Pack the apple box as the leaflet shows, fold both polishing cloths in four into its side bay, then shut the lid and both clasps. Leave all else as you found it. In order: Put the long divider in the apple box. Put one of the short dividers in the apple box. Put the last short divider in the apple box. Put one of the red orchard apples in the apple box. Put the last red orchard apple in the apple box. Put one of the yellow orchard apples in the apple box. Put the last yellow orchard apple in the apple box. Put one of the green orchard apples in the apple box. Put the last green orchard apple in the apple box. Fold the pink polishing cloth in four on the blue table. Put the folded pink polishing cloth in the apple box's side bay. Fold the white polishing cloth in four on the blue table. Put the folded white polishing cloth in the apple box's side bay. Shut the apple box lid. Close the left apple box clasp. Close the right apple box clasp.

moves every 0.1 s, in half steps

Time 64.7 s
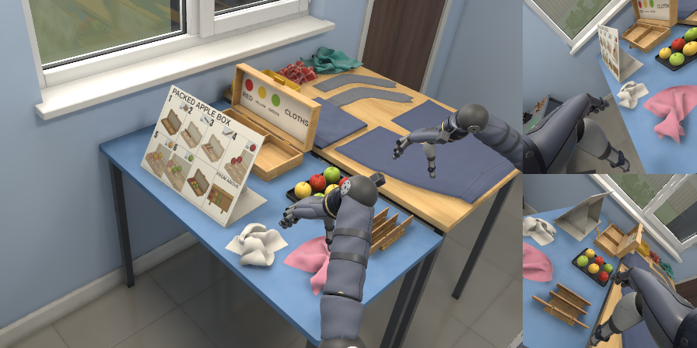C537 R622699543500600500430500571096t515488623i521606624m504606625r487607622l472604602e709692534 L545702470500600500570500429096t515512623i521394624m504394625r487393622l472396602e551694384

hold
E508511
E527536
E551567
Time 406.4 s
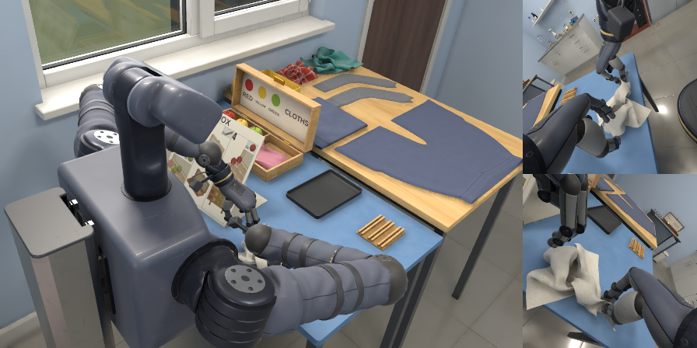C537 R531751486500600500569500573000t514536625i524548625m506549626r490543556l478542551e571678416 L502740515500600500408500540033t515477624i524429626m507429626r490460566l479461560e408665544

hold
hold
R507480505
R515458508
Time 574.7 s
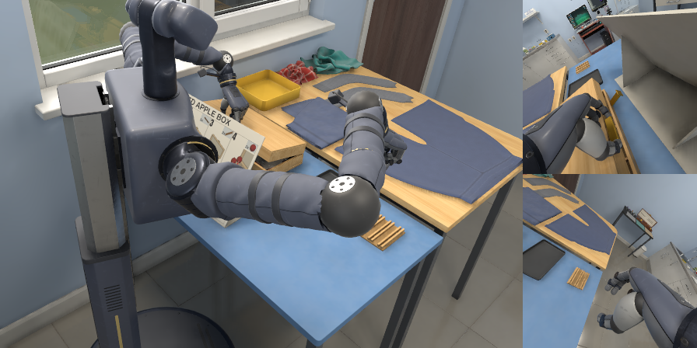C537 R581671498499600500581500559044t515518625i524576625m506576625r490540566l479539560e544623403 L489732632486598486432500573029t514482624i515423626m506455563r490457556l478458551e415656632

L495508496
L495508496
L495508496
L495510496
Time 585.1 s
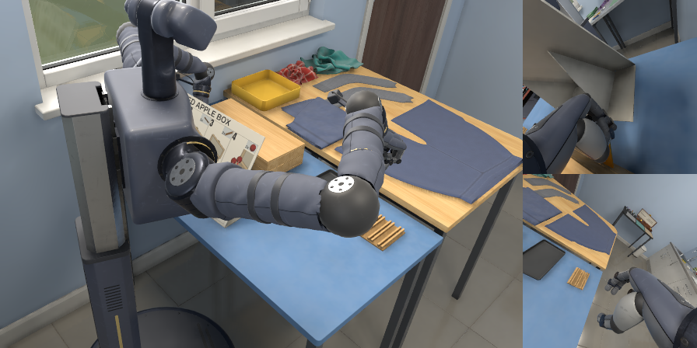C537 R580670497500600500581500559044t515518625i524576625m506576625r490540566l479539560e544623403 L457749644500600500517500599000t521456580i518452625m506457574r490459566l478461560e413657632

hold
hold
L504500499
L504496502t498500501
L503494505
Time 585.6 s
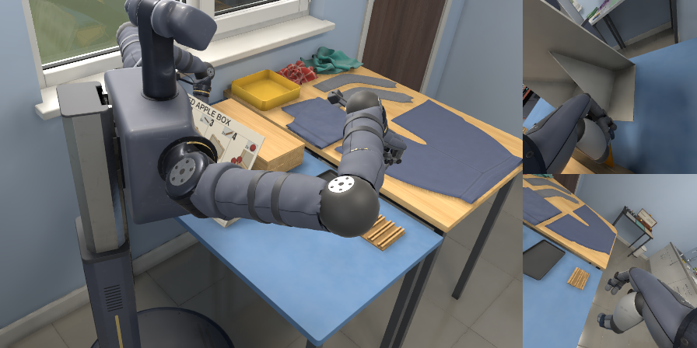C537 R580670497500600500581500559044t515518625i524576625m506576625r490540566l479539560e544623403 L457748644500600500517500599000t521456580i518452625m506457574r490459566l478461560e413656632

L506494506
L510494505t499500500
L510494505
L508492505
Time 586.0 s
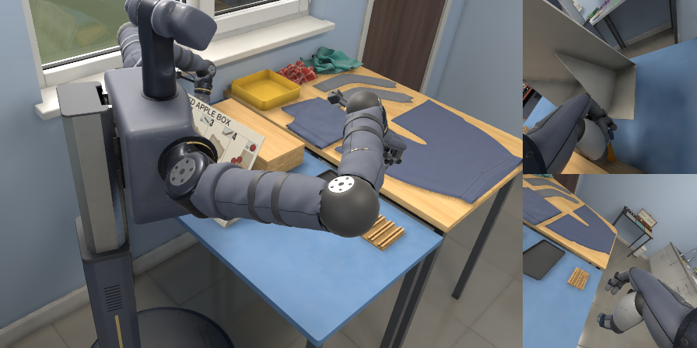C537 R580670497500600500581500559044t515518625i524576625m506576625r490540566l479539560e544623403 L458747645500600500517500599000t520456581i518452625m506457574r490459566l478461560e413657632

L508492505t500501500
L508492505
L505492504t501500500
L505492504
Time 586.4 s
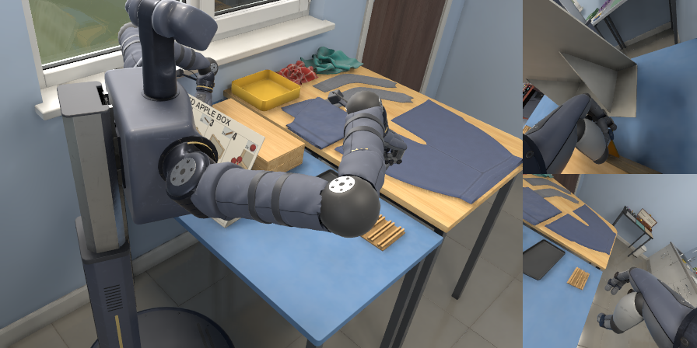C537 R581671497500600500581500559044t515518625i524576625m506576625r490540566l479539560e544623403 L460745646500600500517500598000t520456581i518452625m506457574r490459566l478461560e414657632

L506492506
L505492508
L507492507i499500500
L509494506
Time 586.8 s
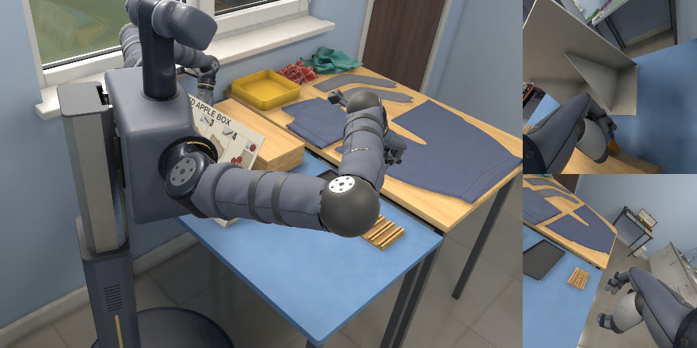C537 R581670497500600500581500559044t515518625i524576625m506576625r490540566l479539560e544623403 L461743647500600500517500598000t521456580i517452625m506457574r490459566l478461560e414657632

L509494506
L507494507
L506494506
L506494506
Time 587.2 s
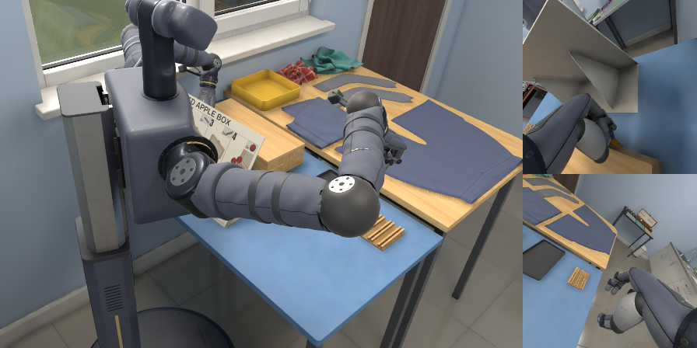C537 R581671498500600500581500559044t515518625i524576625m506576625r490540566l479539560e544623403 L462742649500600500517500598000t521456580i517452625m506457574r490459566l478461560e416658633

L507496507
L509496506
L509496506
L508496509
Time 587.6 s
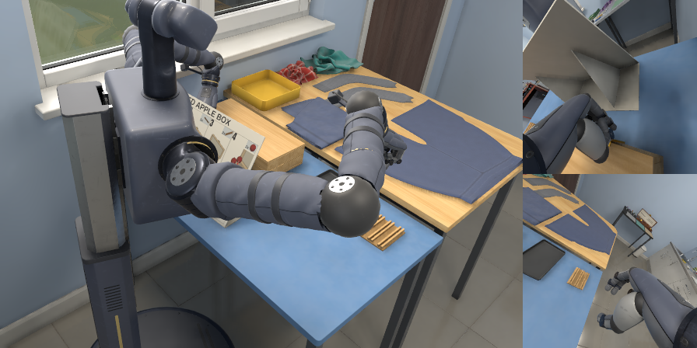C537 R581671498500600500581500559044t515518625i524576625m506576625r490540566l479539560e544623403 L464741650500600500517500598000t521456580i517452625m506457574r490459566l478461560e417659633

L508496509
L507496507
L506498506
hold
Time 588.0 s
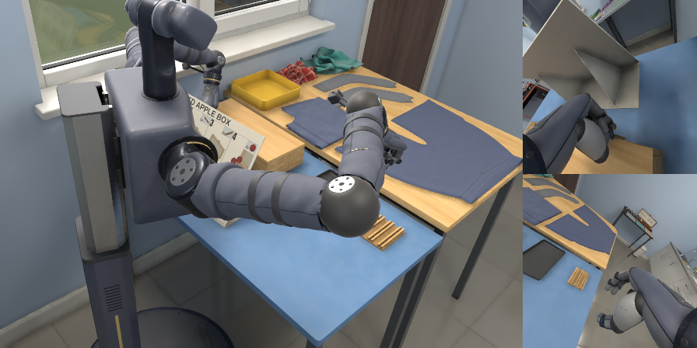C537 R580670497500600500581500559044t515518625i524576625m506576625r490540566l479539560e544623403 L465741652499600500517500598000t521456580i517450625m506457574r490459566l478461560e418660633

hold
Li501503499
Li501504499
L501496494
L497490485
L497480473i500505498
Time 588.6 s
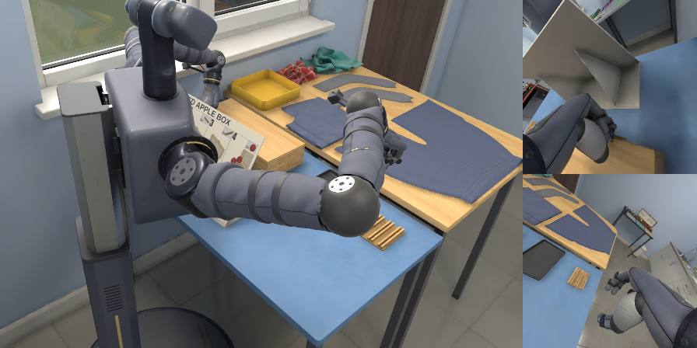C537 R581671498500600500581500559044t515518625i524576625m506576625r490540566l479539560e544623403 L465740651500600500517500598000t521456580i518452625m506457574r490459566l478461560e417659633

L501470461
L512470452i500499500
L523476447
L532486443i500499501
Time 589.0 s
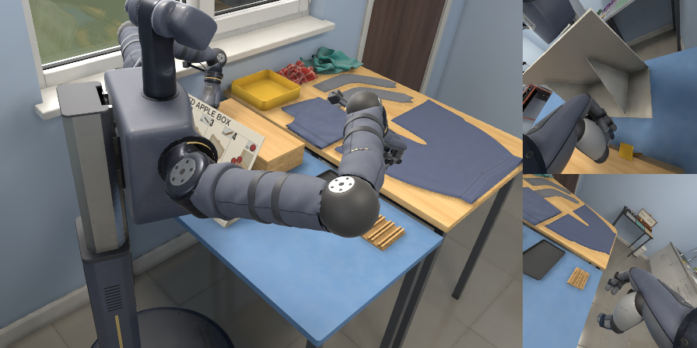C537 R580670497500600500581500559044t515518625i524576625m506576625r490540566l479539560e544623403 L468734641500600501517499598000t521456580i518454624m506457574r490459566l478461560e413656632

R501500502 L538494442i500501500
L543498441i500501500
L546498442i500499500
R499500498 L546498442
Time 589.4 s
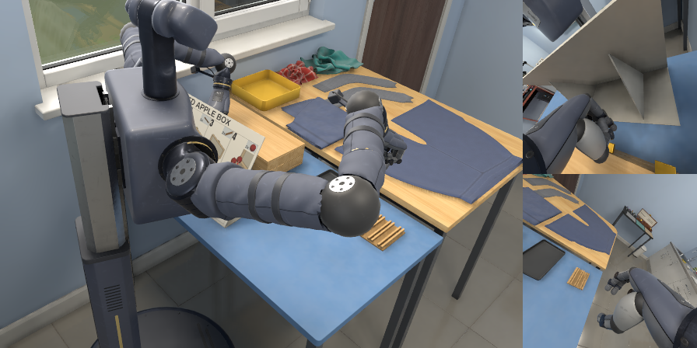C537 R581670498500600500581500559044t515518625i524576625m506576625r490540566l479539560e544623404 L477733628499600500517500598000t521456580i518454624m506457574r490459566l478461560e415657633

L546500442
L544500440
L544498440i499498501
L544500440
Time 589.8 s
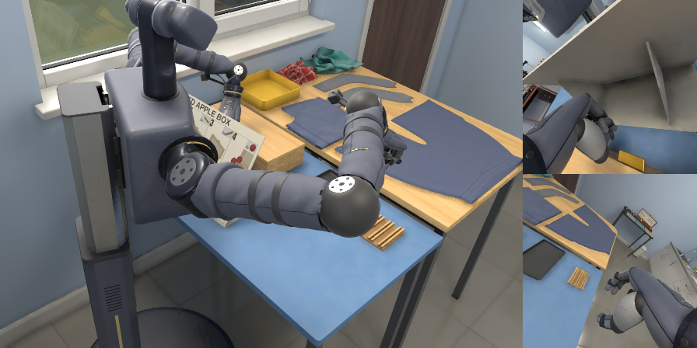C537 R581671497500600500581500559044t515518625i524576625m506576625r490540566l479539560e544623403 L486733615499600500517500598000t521456580i518454624m506457574r490459566l478461560e421661634

L543502441
L540504440e537516505
L539506439e538516504
L530506451e533512503
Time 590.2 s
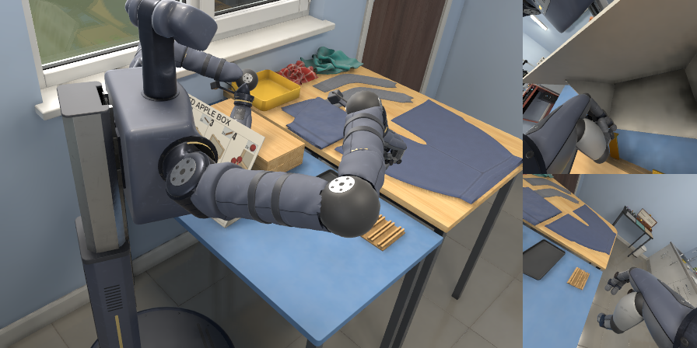C537 R581670497500600500581500559044t515518625i524576625m506576625r490540566l479539560e544623403 L495734602499600500517500598000t521456580i517453624m506457574r490459566l478461560e429665635

L514504477e514508500
hold
L497500499
hold
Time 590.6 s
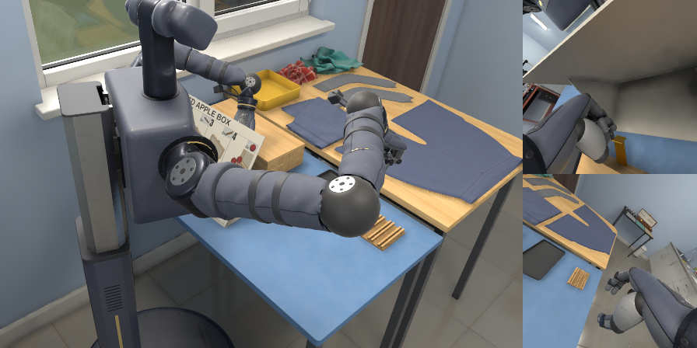C537 R580671498500600500581500559044t515518625i524576625m506576625r490540566l479539560e544623403 L497735599500600500517500598000t521456580i517453624m506457574r490459566l478461560e431666635

L500508500
L502526499
L501538497
L499540498
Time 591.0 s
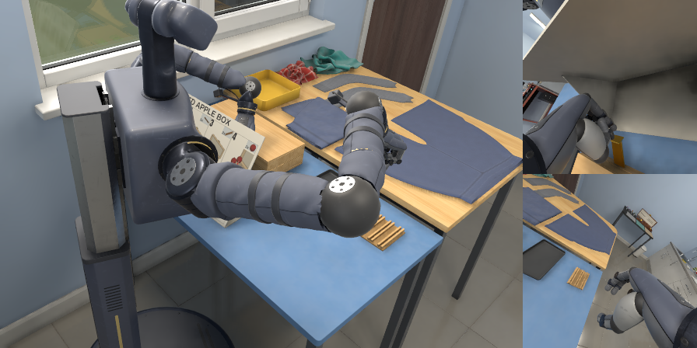C537 R581671497499600500581500559044t515518625i524576625m506576625r490540566l479539560e544623403 L497739599500600500517500598000t521456580i517453624m506457574r490459566l478461560e432668635

L499536498
L502528499
L503522501
L501522502
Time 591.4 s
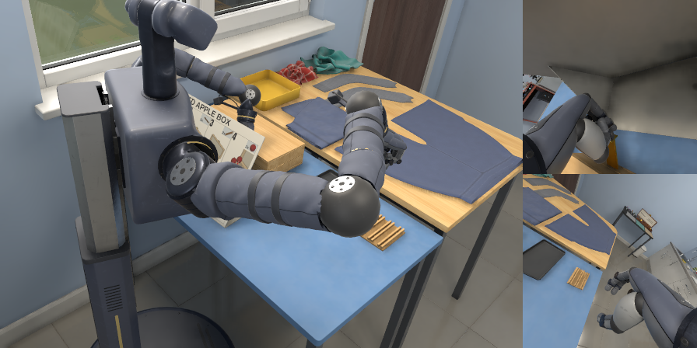C537 R581671497500600500581500559044t515518625i524576625m506576625r490540566l479539560e544623403 L497746599500600500517500598000t521456580i517453624m506457574r490459566l478461560e434671634

L500518500
L500508500
hold
hold
hold
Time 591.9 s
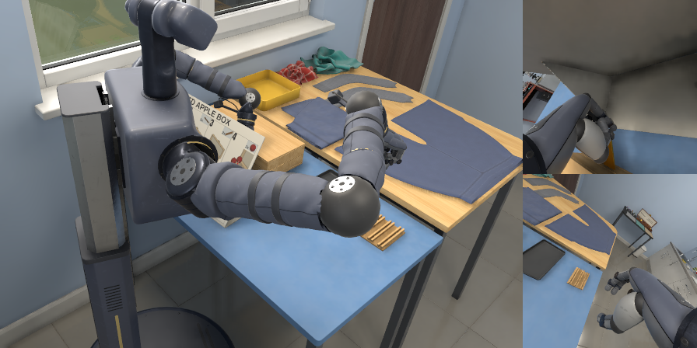C537 R581671497500600500581500559044t515518625i524576625m506576625r490540566l479539560e544623403 L497748599500600500517500598000t521456580i517453624m506457574r490459566l478461560e434672634

hold
hold
L498498501
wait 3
L503500501
L505502504
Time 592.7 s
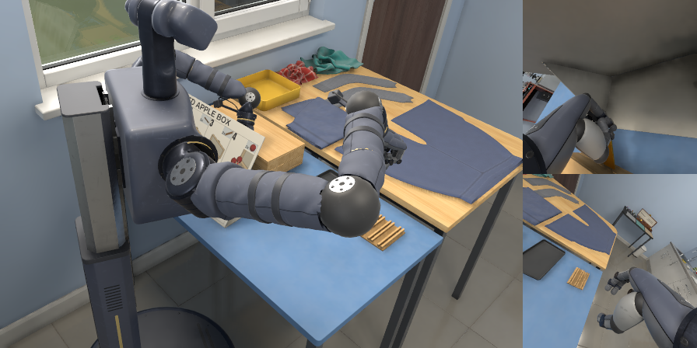C537 R581671497500600500581500559044t515518625i524576625m506576625r490540566l479539560e544623403 L497748599500600500517500598000t521456580i517453624m506457574r490459566l478461560e434671634

L509502506
L509496506
L509494506
L506494506
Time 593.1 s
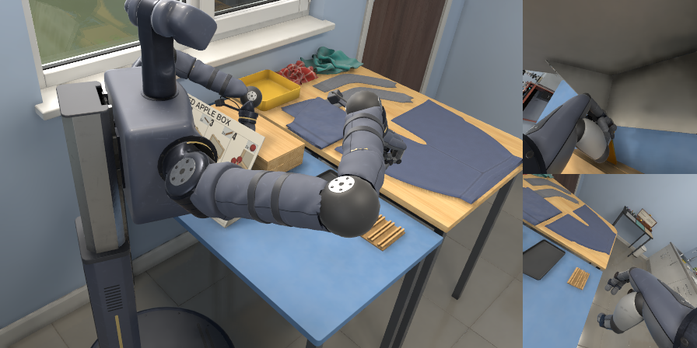C537 R580670497500600500581500559044t515518625i524576625m506576625r490540566l479539560e544623403 L499747600500600500517500598000t521456580i517453624m506457574r490459566l478461560e435672634

L506492506
L506492506
L508492505
L508492505i500499500
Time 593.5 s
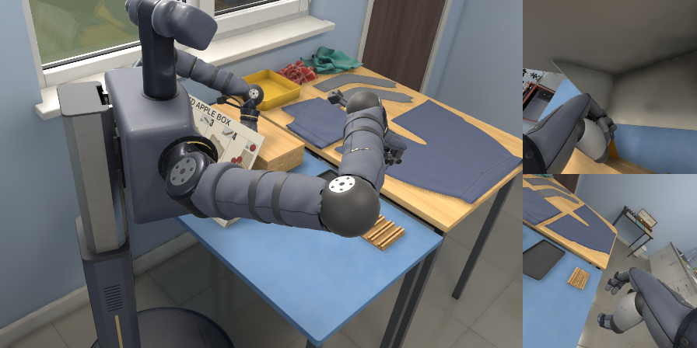C537 R581671497500600500581500559044t515518625i524576625m506576625r490540566l479539560e544623403 L500746601500600500517500598000t521456580i517453624m506457574r490459566l478461560e436671634

L506492506
L506492506i500498501
L507492507
L507494507
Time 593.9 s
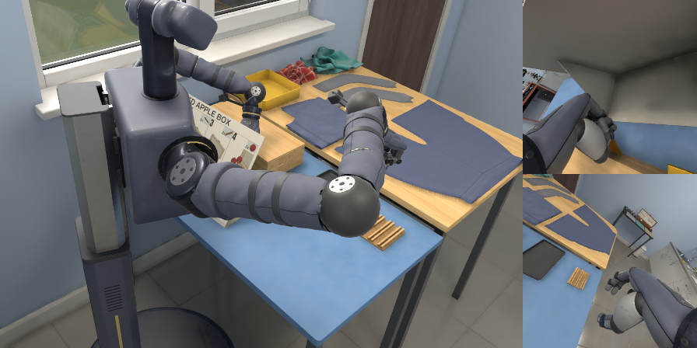C537 R581671497500600500581500559044t515518625i524576625m506576625r490540566l479539560e544623403 L502744603500600500517500598000t521456580i518453624m506457574r490459566l478461560e436671634

L506494506i499498501
L506494506
L507494507
L507494507i500501500
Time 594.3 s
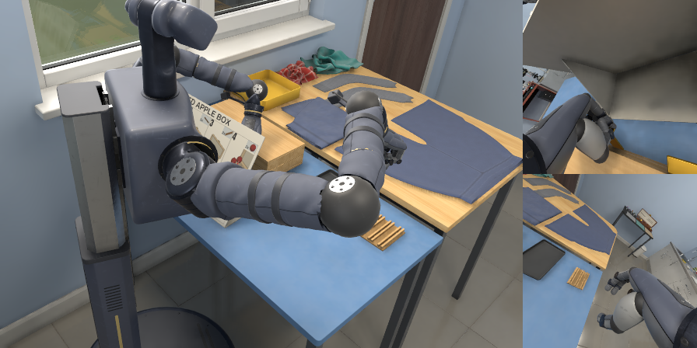C537 R581671497500600500581500559044t515518625i524576625m506576625r490540566l479539560e544623403 L503743604500600500517500598000t521456580i517451625m506457574r490459566l478461560e437671634

L507494507
L507496507
L509496506
L509496506
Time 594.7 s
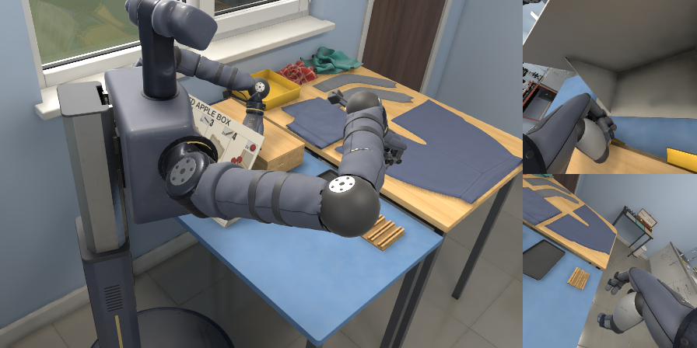C537 R581671497500600500581500559044t515518625i524576625m506576625r490540566l479539560e544623403 L505742606500600500517500598000t521456580i517453624m506457574r490459566l478461560e439672634

L507496507
L507498507
L506498506
hold
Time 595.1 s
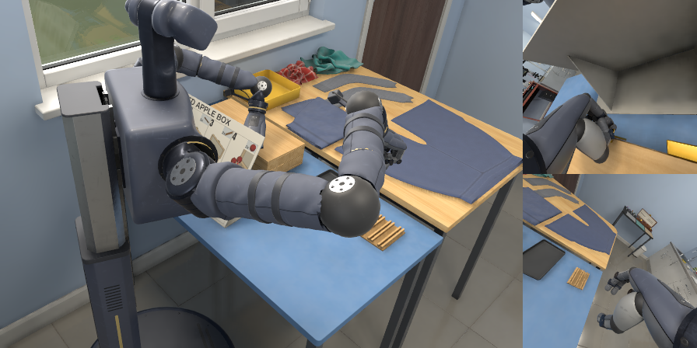C537 R581671497500600500581500559044t515518625i524576625m506576625r490540566l479539560e544623403 L506741607500600500517500598000t521456580i517452624m506457574r490459566l478461560e440672634

hold
hold
L495492496
L491480489
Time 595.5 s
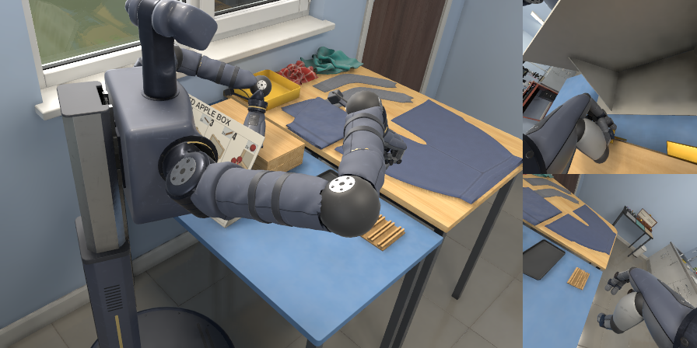C537 R581671498499600500581500559044t515518625i524576625m506576625r490540566l479539560e544623403 L506740607500600500517500598000t521456580i517452624m506457574r490459566l478461560e439672634

L487462492
L487448499
L488436510498492501500
L490432518498486501500
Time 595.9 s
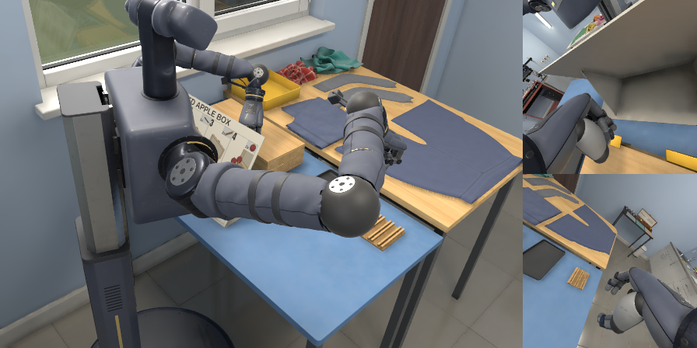C537 R581671497499600500581500559044t515518625i524576625m506576625r490540566l479539560e544623403 L503728607500600500513500599000t521456580i517453624m506457574r490459566l478461560e435667635

L488430525500480500500
L486430526500478500500
L484430527500476500500
L486430526500476500500
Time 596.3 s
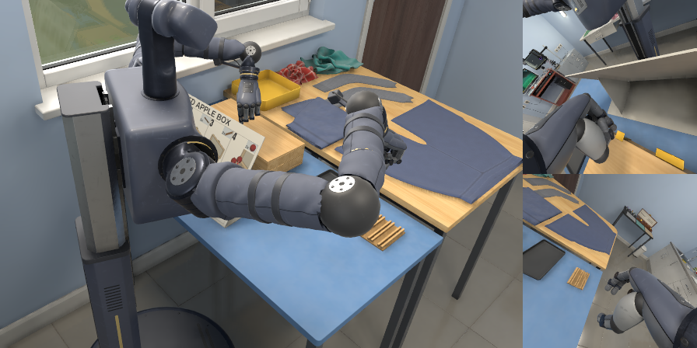C537 R581671497499600500581500559044t515518625i524576625m506576625r490540566l479539560e544623403 L500713613500600500497500600000t521456580i517453624m506457574r490459566l478461560e427661635

L486430523498478501500
L487428520498478501500
L487428516500478500500
L488426510500480500500
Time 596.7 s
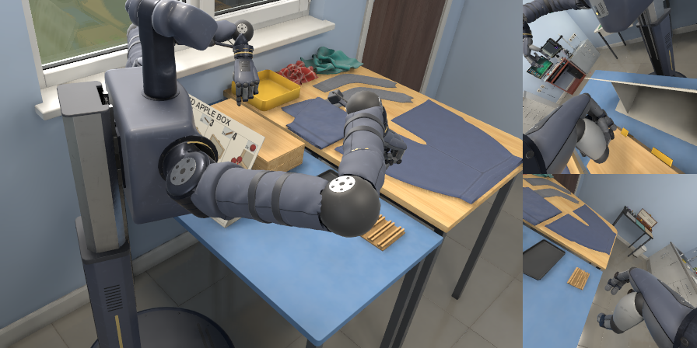C537 R581671498499600500581500559044t515518625i524576625m506576625r490540566l479539560e544623403 L497697617500600500480500598000t521456580i517453624m506457574r490459566l478461560e420656634

L487426509501480502500
L488426508500480500500
L488426508500480500500
L490430507498480501500
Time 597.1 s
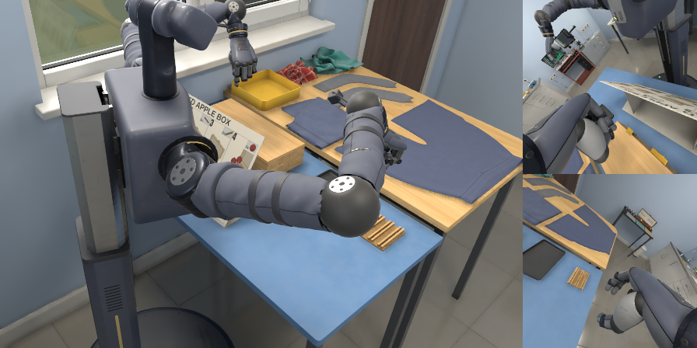C537 R581671497500600500581500559044t515518625i524576625m506576625r490540566l479539560e544623403 L495681619500600500466500594000t521456580i517453624m506457574r490459566l478461560e416653633

L493456504
L498486501500496500500
L500500500
hold
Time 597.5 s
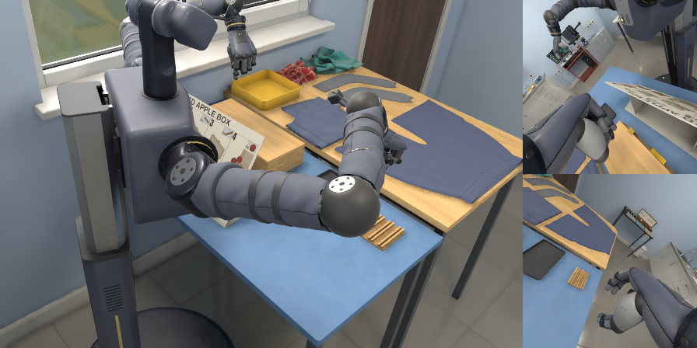C537 R581671497500600500581500559044t515518625i524576625m506576625r490540566l479539560e544623403 L494677619500600500462500593000t521456580i517453624m506457574r490459566l478461560e415652633

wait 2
L500500500t500500502i500496501m500500501
Lt499501517i498482504m499499511r500500503l500501501
Lt497518538i499467505m498488532r500499525l501503513
Lt495546540i502455502m498460546r497474551l499491537
Lt496550524i503464498m499441536r498446550l495459546
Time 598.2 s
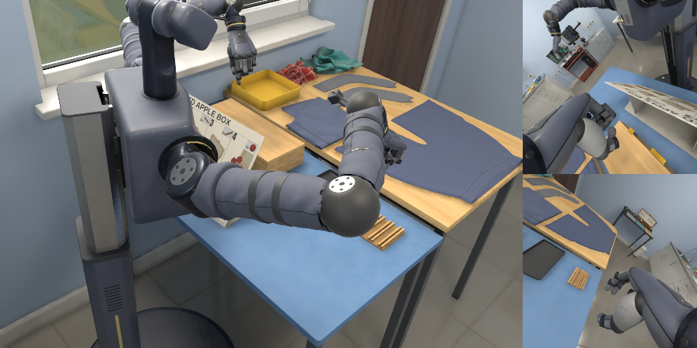C537 R581671497500600500581500559044t515518625i524576625m506576625r490540566l479539560e544623403 L494677619500600500462500593010t519464610i516428629m505451599r490461583l479464569e415652633

Lt498537504i505474495m500458517r497438526l493437528
Lt499517497i503486496m500478501r501466506l497452506
Lm500490499r501484498l499476494
Lr501493498l500489495
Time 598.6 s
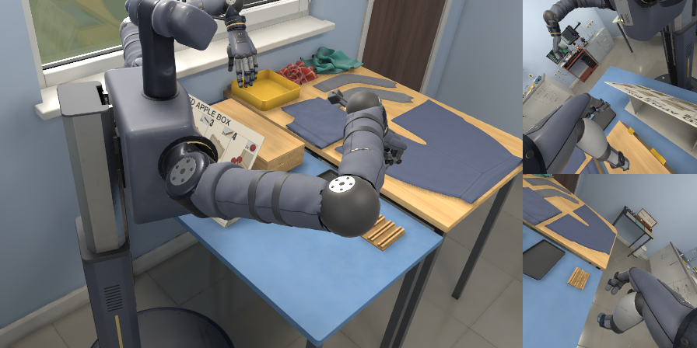C537 R581671497500600500581500559044t515518625i524576625m506576625r490540566l479539560e544623403 L494677619500600500462500593096t515511623i521398626m504398625r488399623l473402606e415652633

hold
hold
hold
hold
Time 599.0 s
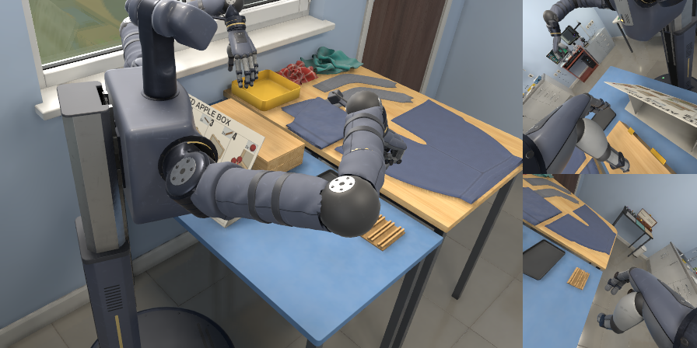C537 R581671497500600500581500559044t515518625i524576625m506576625r490540566l479539560e544623403 L494677619500600500462500593096t515512623i521398626m504394625r488394621l472396603e415652633

hold
hold
hold
hold
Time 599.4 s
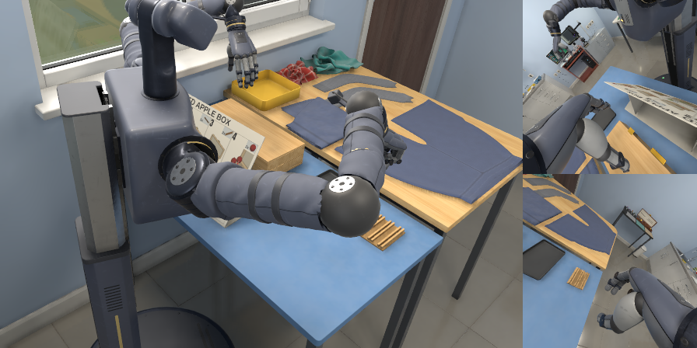C537 R581671497500600500581500559044t515518625i524576625m506576625r490540566l479539560e544623403 L494677619500600500462500593096t515512623i521398626m504394625r488394621l472396602e415652633

hold
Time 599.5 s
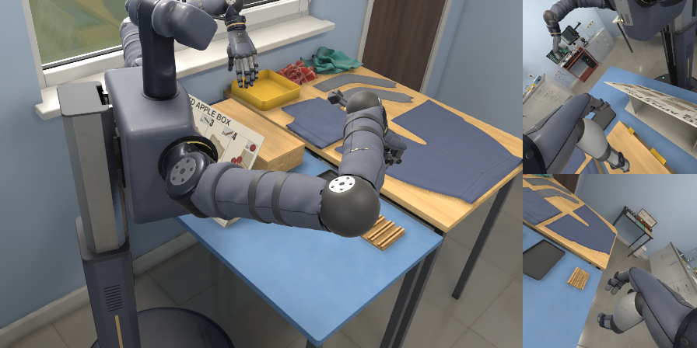C537 R581671497500600500581500559044t515518625i524576625m506576625r490540566l479539560e544623403 L494677619500600500462500593096t515512623i521398626m504394625r488394621l472396602e415652633

hold
hold
hold
hold
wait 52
done
